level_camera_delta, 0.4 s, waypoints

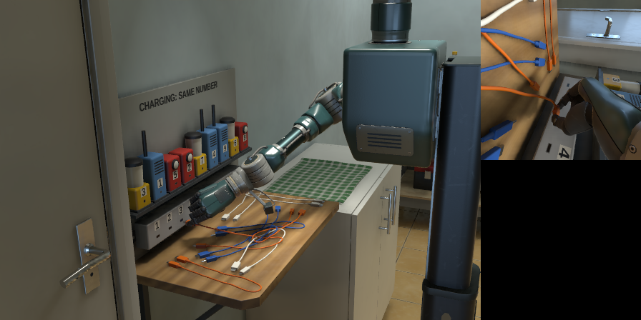R -147 562 1289, -72 60 34, -44 -2 -90, 4, tips 16 33 124, 16 60 125, 7 45 63, -10 43 56, -22 42 51. Base. Camera 625, -1 29 96, 100 3 0

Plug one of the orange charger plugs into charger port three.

R498500500500499500496t500511497i502489496m500500500r500500500l500500500 B500500500
